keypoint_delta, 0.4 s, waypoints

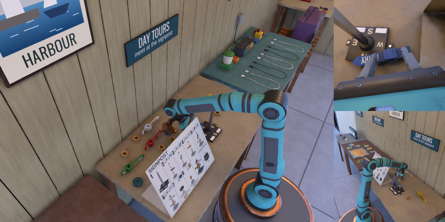R 202 1152 1004, 68 70 -22, -31 0 -95, 60. Base. Camera 1203, 1 70 72, 100 -2 0

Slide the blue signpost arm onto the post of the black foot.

R506511497
